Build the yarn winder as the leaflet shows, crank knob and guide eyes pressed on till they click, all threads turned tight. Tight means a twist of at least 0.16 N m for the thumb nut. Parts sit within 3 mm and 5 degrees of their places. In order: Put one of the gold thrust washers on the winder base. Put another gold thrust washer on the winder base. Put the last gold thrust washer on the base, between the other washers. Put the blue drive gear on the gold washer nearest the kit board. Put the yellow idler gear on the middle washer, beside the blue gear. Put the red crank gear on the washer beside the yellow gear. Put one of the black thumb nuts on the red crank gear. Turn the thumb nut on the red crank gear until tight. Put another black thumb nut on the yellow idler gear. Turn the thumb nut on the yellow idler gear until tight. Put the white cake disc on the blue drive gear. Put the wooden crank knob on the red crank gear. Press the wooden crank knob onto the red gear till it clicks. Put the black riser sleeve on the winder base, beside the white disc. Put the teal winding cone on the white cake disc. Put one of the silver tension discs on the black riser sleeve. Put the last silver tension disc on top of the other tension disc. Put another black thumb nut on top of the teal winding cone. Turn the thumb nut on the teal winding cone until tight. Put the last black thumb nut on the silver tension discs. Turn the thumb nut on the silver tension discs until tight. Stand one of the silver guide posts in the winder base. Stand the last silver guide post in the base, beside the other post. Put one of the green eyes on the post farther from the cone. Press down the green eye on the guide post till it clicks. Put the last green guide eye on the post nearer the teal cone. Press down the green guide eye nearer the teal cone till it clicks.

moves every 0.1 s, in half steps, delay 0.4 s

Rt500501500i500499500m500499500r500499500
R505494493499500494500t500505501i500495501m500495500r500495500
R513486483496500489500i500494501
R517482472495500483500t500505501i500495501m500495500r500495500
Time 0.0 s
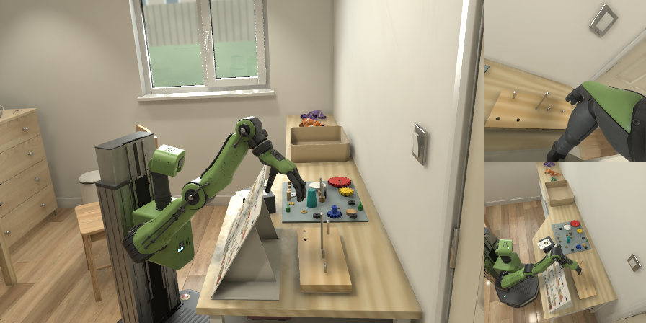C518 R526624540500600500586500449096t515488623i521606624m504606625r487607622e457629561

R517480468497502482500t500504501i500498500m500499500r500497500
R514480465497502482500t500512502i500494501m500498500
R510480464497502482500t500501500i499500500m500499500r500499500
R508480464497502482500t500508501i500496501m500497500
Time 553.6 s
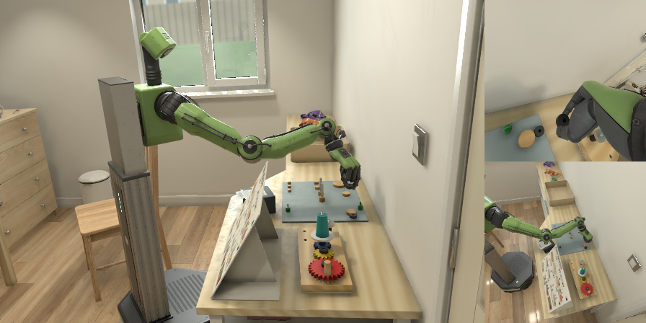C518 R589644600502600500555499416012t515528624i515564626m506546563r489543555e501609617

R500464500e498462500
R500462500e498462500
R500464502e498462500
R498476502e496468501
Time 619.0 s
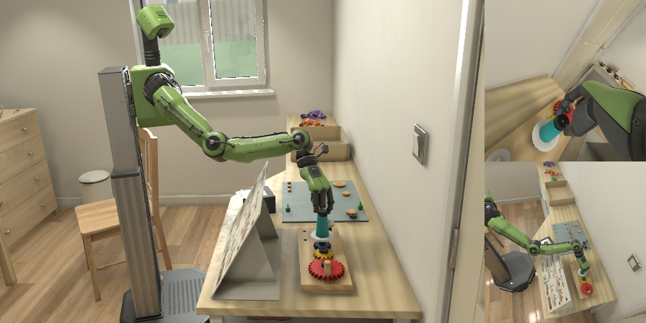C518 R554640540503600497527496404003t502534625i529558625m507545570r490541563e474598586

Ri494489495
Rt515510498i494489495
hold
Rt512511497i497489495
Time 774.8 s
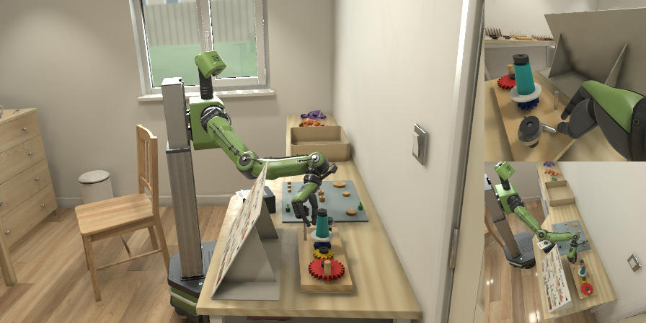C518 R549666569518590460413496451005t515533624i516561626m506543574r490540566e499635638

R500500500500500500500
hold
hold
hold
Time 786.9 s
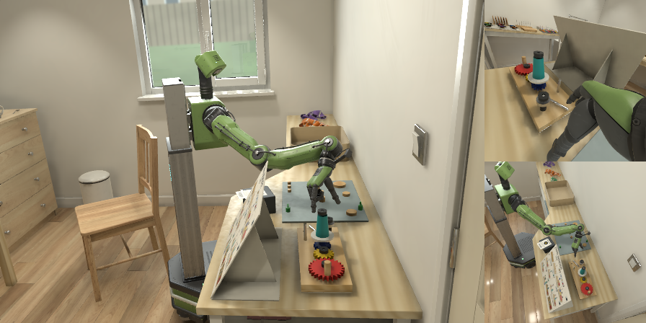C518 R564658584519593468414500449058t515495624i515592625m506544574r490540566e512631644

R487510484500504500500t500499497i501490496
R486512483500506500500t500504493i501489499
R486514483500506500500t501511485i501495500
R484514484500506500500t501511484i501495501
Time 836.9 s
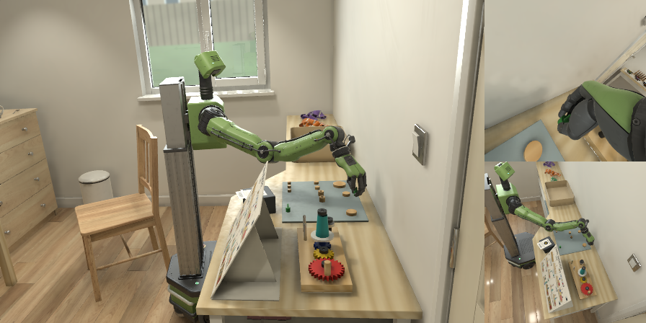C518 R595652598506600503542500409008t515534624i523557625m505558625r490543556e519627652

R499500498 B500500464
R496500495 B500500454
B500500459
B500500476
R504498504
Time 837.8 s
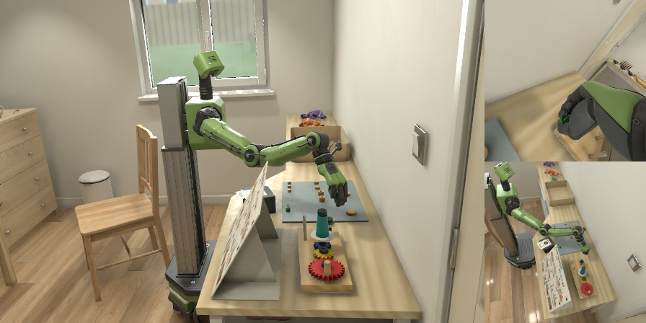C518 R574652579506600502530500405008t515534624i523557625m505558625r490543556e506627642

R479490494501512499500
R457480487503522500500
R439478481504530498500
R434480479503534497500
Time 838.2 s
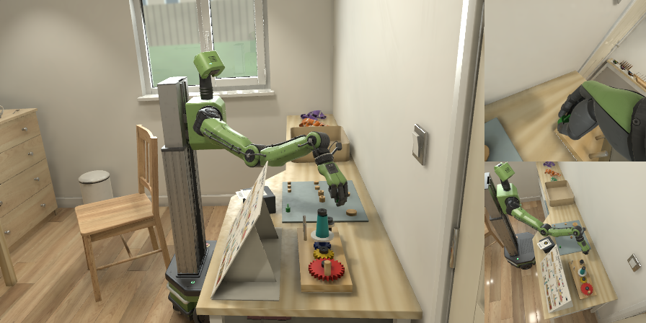C518 R575652580506600502530500405008t515534624i523557625m505558625r490543556e506627642

R434488479501534499500
R436494481500534500500
R434504482499534501500
R434512485499534501500
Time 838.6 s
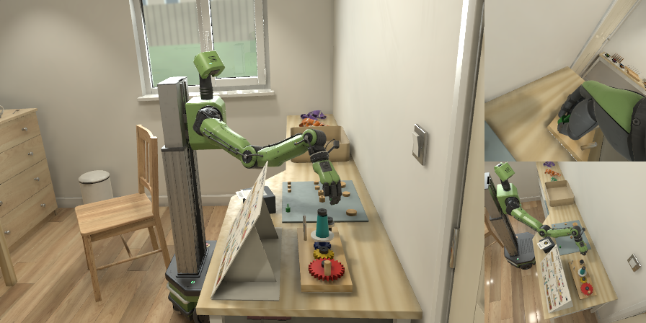C518 R566648577508600503515502401008t515534624i523557625m505558625r490543556e501628639

R437518485497534503500
R443520485496530502500
R454522484497524503500
R467520485497516503500
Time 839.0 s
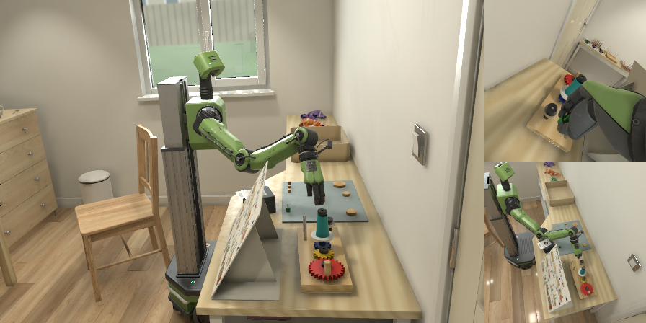C518 R555647573509600501493502400008t515534624i523557625m505558625r490543556e496630636

R481512491499508501500
hold
hold
R499500501500500500500
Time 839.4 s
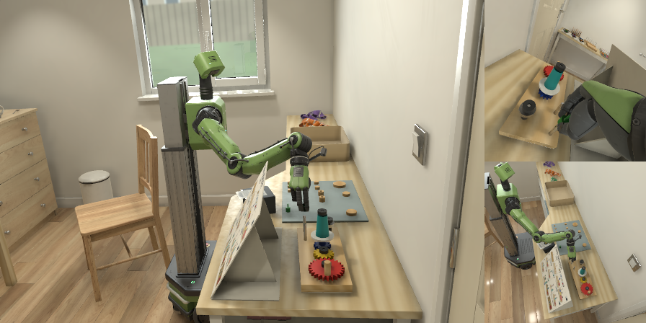C518 R544651570507600497472499404008t515534624i523557625m505558625r490543556e489633633

R500500503t501514496i499492497
R503500503
R509502505499498499500
R510502507
R510502507499498499500
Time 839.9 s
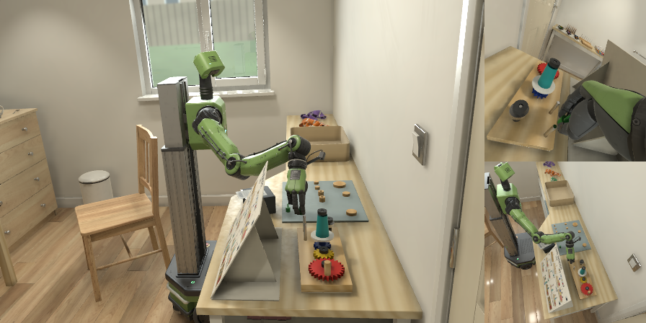C518 R541653569506600496469498405008t515534624i523557625m505558625r490543556e488634632

R507504504
R506506503
R503508503
R501508501500502500500
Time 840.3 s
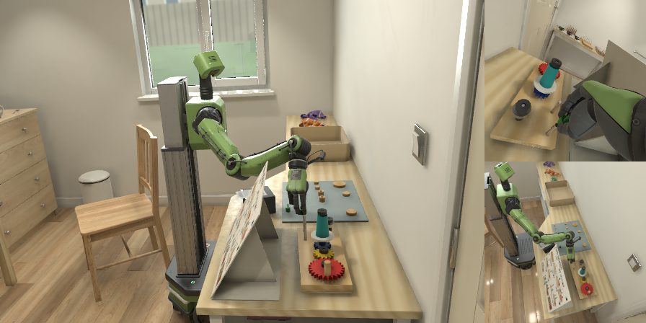C518 R542653569507600495469498405008t515534624i524557625m505558625r490543556e488634632

R501506501
R500504500
R500504500
R500504500
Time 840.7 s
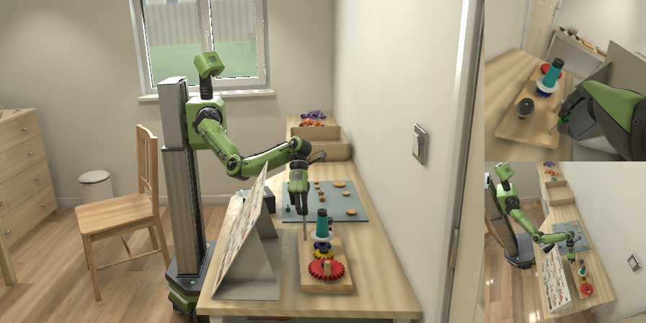C518 R544654570508600495470498405008t515534624i524557625m505558625r490543556e488635633

R501504501
R501506501
R500508500500502500500
R500510500
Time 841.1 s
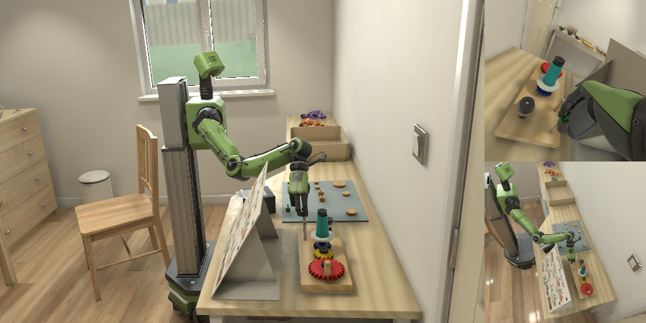C518 R544656570508600495469498405008t515534624i524557625m505558625r490543556e488635633

R500510500
R500510500500502500500
hold
hold
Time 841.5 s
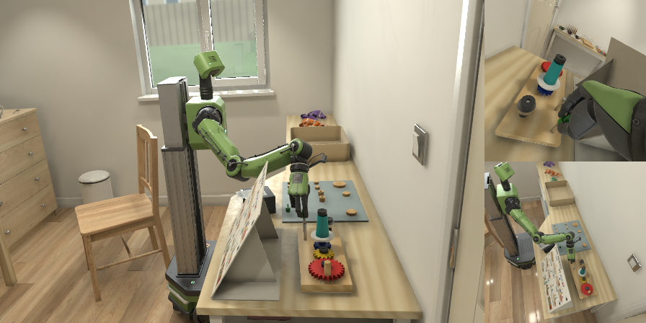C518 R544657570508600495469498405008t515534624i524557625m505558625r490543556e488636633

hold
Rt502511497i498494498m500494498
Rt500504499i499498499m500498499
Rt500499500i500501500m500501500
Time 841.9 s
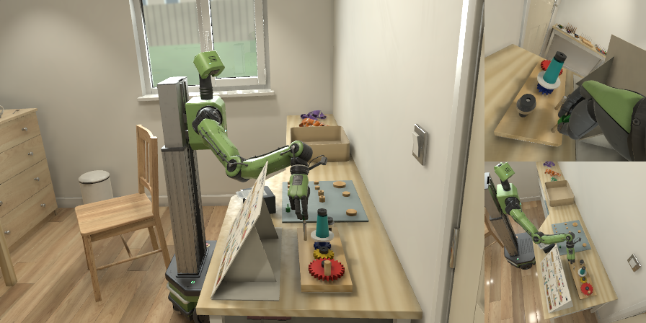C518 R544658570508600495468498405008t515534624i524557625m505558625r490543556e488637633

Rt500498500i501502500m500502500
Rt500497500i500503500m500503500
Rt500496500i500504500m500504500
Rt500495500i500507500m500506500r500498504
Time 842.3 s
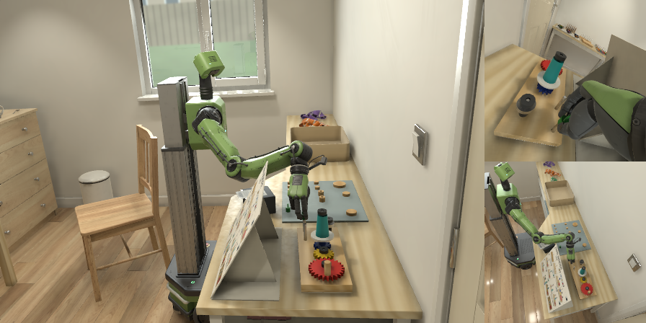C518 R544659570508600495468498405009t515533624i523557625m505558625r490543556e488637633

Rt501497500r500499505
Rm501503500r500500507
Rr500499506
R500498500i500501500r500499505
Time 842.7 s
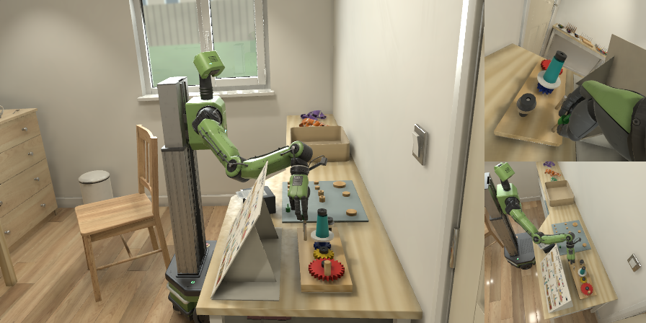C518 R544659570508600495468498405016t514530624i524560625m505562625r490543556e488637634

R500488500500498500500
R500476500
R501464501500496500500
R501458501500494500500
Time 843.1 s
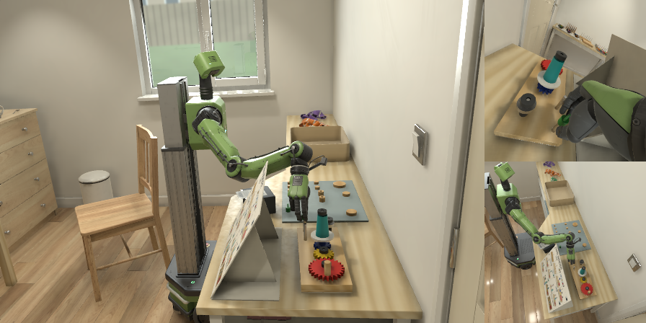C518 R544659570508600495468498405024t515527624i524566625m506566625r490541564e488637634

R499456501500492500500
R500462500500494500500
R500476500
R500490500500498500500
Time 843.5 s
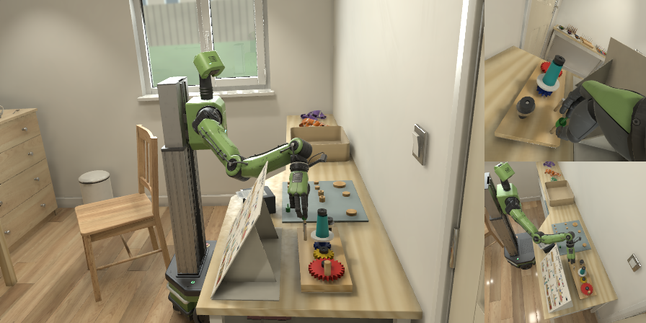C518 R544655570508600496469498405024t515527624i524567625m506566625r490540566e489635633

hold
hold
Ri500501501
Rt515505500i501512502m500506502r500499502
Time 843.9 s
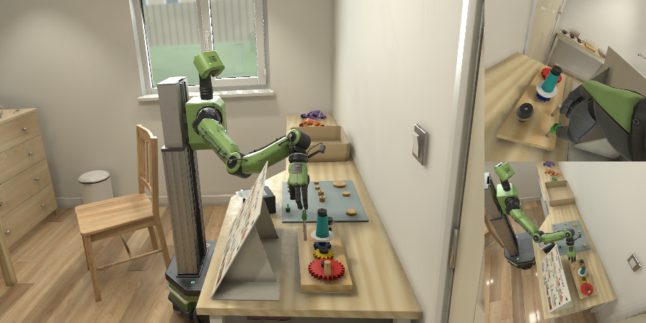C518 R544647570508600496473498404025t515527624i524567625m506566625r490540566e489632632

Rt538523492i502536498m500519505r500499516
Rt549542478i502556486m500551500r497525547
Rt535555462i501556476m498575479r493577546
Rt502557456i500537477m498562473r493598517
Rt493536469i500518485m498533478r496575487
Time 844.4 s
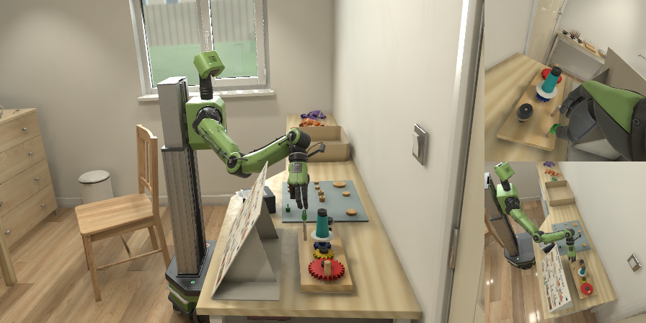C518 R544647570508600496474498404026t519528624i524570626m506568625r490540566e489632632

Rt491518485i500505496m499505495r499531482
Rt495503499i497494506m499491508r500508493
Rt496488509i491463524m499451521r500482511
Rt489472514i490432526m500410501r504430513
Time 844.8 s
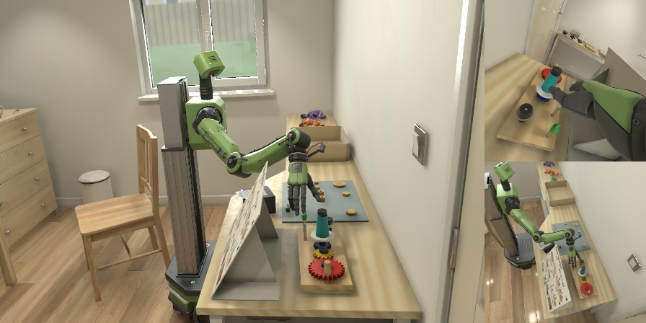C518 R544647570508600496474498404038t569585589i526634606m505642612r484609620e489632632

Rt479459509i495424515m502412467r507405479
Rt469457497i500444501m503446452r506427453
Rt477469493m502483468r504471454
Rr501496478
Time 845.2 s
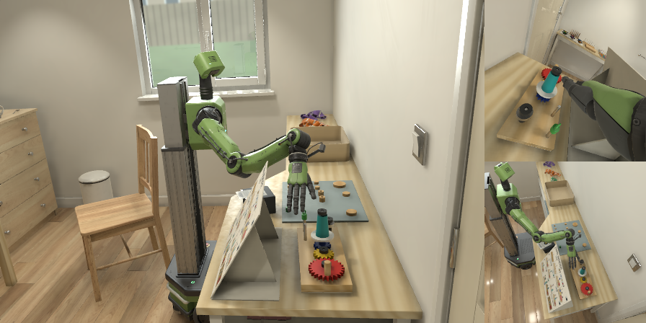C518 R544647570508600496474498404016t557600579i522628611m504634618r483636606e489632632

Rt494496497m500500494r500500492
R500500503497500500500t497498499i500497499
R500502503490494502500t498498499
R499506504485490505500
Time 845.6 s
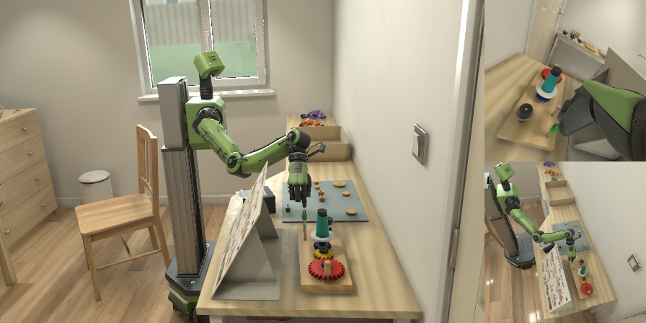C518 R544647570508600496474498404000t529551584i517552626m506544580r490540574e489632632

R499508504480486506500t498499500
R500508506477486504500t499500500
R500508506477486504500
R500508506479486502500
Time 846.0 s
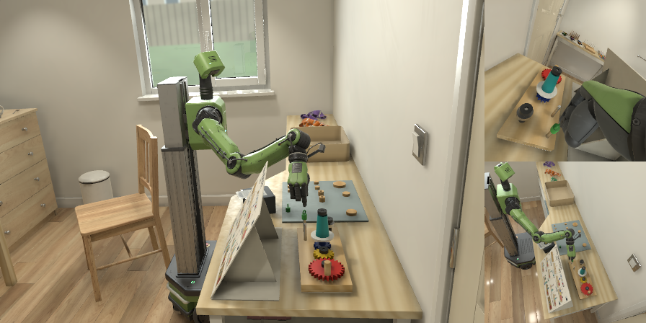C518 R544647570508599493475495403000t523545581i517548625m506544574r490540566e488633632

R499508504479484502500
R500508503482486502500
R500508503487490502500
R500508503
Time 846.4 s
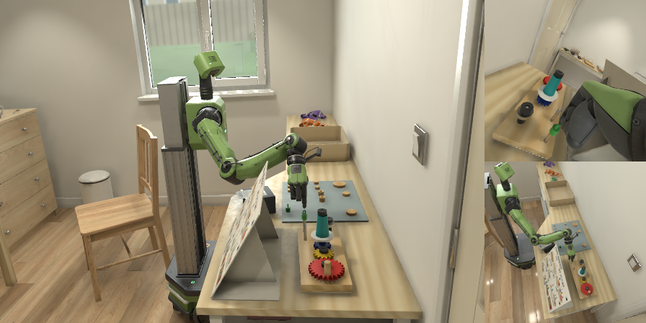C518 R543649571506598479485480403000t521544580i517548625m506544574r490540566e481638631

R501510501
R501510501500500500500
R501510501
R501514501500500500500
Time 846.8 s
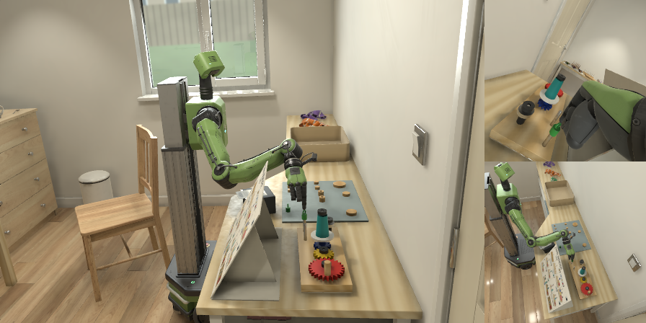C518 R543651571507594468494468405000t521544580i517548625m506544574r490540566e474641630

R501516501
R501518501
R501518499501500501500i500498499
R501518499
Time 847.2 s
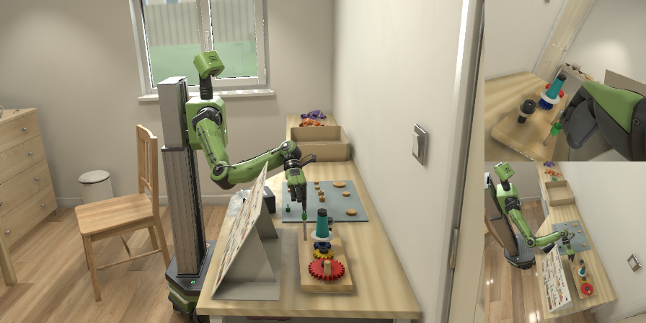C518 R543652571508594466495467406000t521544580i517549625m506544574r490540566e473642630

hold
Ri501495499
hold
Ri501495498
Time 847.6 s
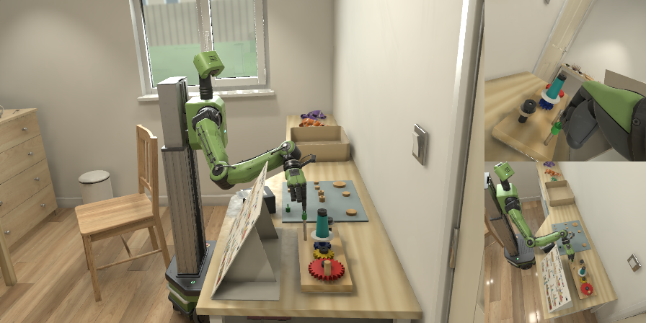C518 R543652571509594466495466406000t521544580i517550625m506544574r490540566e473642630

hold
Ri500496499
Ri500498500
hold
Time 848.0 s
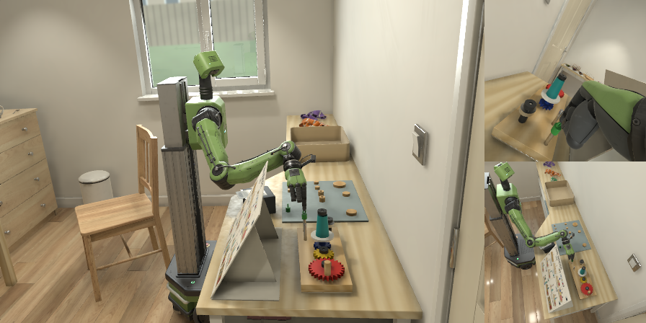C518 R543652572509594466495466406000t521544580i517548625m506544574r490540566e473642630

hold
R501520496
R501522493
R500524492
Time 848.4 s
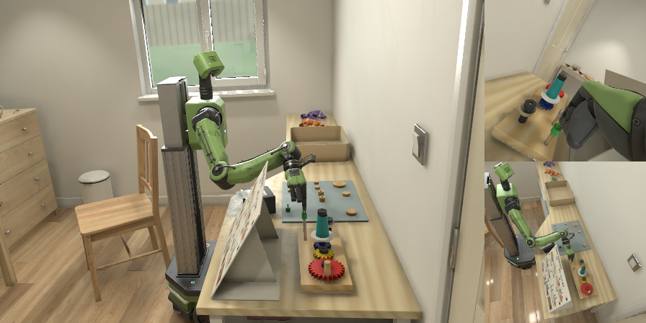C518 R543652572509594466495466406000t521544580i517546624m506544574r490540566e473642630

R500526492i500501500
hold
hold
hold
